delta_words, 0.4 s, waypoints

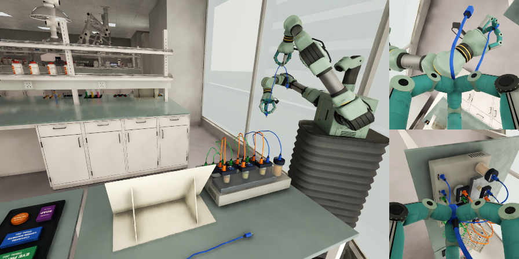R 511 314 1275, -10 84 -53, -15 -54 -83, 8, tips 0 -12 132, 10 6 132, -12 4 131. L 554 -7 1283, 8 91 41, -16 42 -89, 0, tips 0 7 133, 6 -4 133, -7 -4 133. Base. Camera 658, 1 33 94, 100 -4 0

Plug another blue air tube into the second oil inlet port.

R tipaway 0 close 8t500513490i481489482m520491484 L tipaway 0 open 14t500484486i478514477m522512477 B500480528
